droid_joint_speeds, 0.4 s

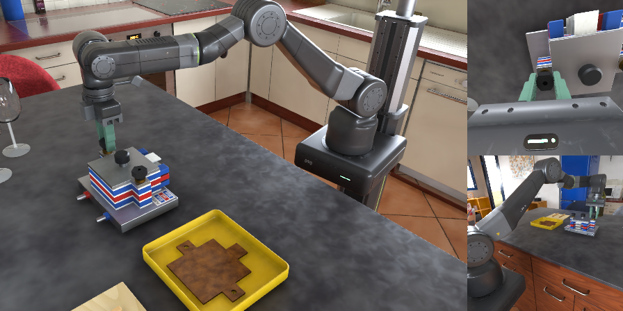R joints 22 63 27 0 90 168, 706 -337 121, 0 0 -100, 19 98 0, 28. Torso joints 529. Base. Camera 1164 431 628, -66 -54 -53, -65 76 4

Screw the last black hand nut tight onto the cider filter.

[0.00, 0.01, 0.00, -0.01, 0.01, 0.01, 0.99, 0.000, 0.000, 0.000, 0.000]
